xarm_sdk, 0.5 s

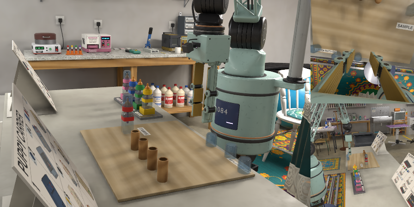R 532 190 122, -1 -2 -100, -33 -94 3, 52. Base. Camera 1316 834 418, -65 -71 -26, -75 67 3
arm.set_servo_cartesian([531.8, 189.8, 121.7, 178.6, -0.1, -19.1])
arm.set_gripper_position(252)
base.move(0.0, 0.0, 0.0)

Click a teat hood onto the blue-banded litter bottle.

arm.set_servo_cartesian([534.7, 202.1, 114.2, 180.0, 0.1, -19.0])
base.move(0.0, -0.1, 0.0)
